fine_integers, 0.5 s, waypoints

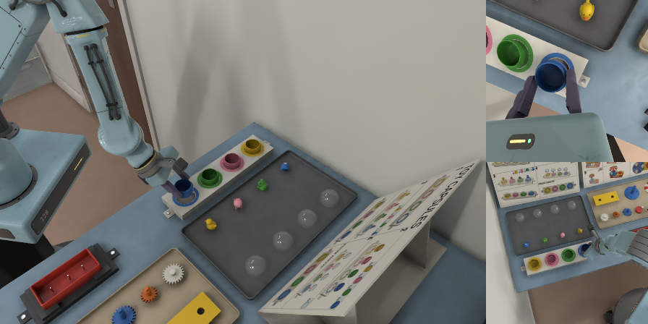R 509 32 63, 53 -3 -85, -6 -100 0, 48. Base. Camera 755 -503 742, -11 69 -71, 99 15 -1
50869,3178,6316,30015,-848,8628,4763,0,0,0

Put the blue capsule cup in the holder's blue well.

51160,3113,3995,30021,-847,8640,5768,-3,-2,1
